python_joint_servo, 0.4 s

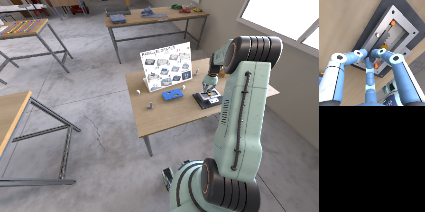R joints 33 40 81 -2 53 145, 465 -342 64, -5 -9 -99, -100 -7 6, 11, tips 0 -20 147, 11 0 146, -9 -1 145. Torso joints 278. Base. Camera 41 186 658, 55 -19 -81, -32 -95 0
arm.servo_j([0.574, 0.700, 1.408, -0.043, 0.917, 2.523])
arm.gripper.move(0.011)
arm.move_thumb(0.000, -0.020, 0.147)
arm.move_index(0.011, 0.000, 0.146)
arm.move_middle(-0.009, -0.001, 0.145)
torso.move(0.278)
base.move(0.000, 0.000, 0.000)

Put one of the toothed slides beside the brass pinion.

arm.servo_j([0.573, 0.710, 1.411, -0.045, 0.903, 2.525])
arm.gripper.move(0.010)
arm.move_thumb(0.000, -0.020, 0.146)
arm.move_index(-0.009, -0.003, 0.135)
arm.move_middle(0.010, -0.002, 0.135)
